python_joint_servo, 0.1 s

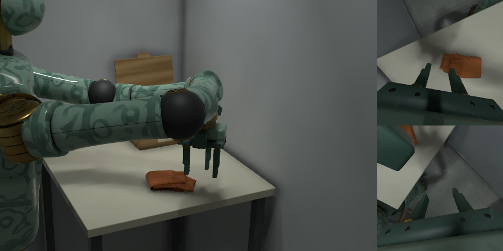R joints 120 41 -107 102 -109 97 -23, 522 -197 142, 1 0 -100, 79 -62 0, 59. L joints 84 -11 -56 49 97 -130 -30, 597 -39 80, 0 1 -100, -82 58 1, 44. Torso joints 227. Base. Camera -72 -1270 723, 43 83 -35, 89 -45 3
right.servo_j([2.086, 0.717, -1.871, 1.787, -1.905, 1.700, -0.401])
right.gripper.move(0.059)
left.servo_j([1.468, -0.188, -0.974, 0.848, 1.691, -2.267, -0.517])
left.gripper.move(0.044)
torso.move(0.227)
base.move(0.000, 0.000, 0.000)

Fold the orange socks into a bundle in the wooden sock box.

left.servo_j([1.450, -0.150, -0.988, 0.925, 1.734, -2.301, -0.286])
left.gripper.move(0.049)
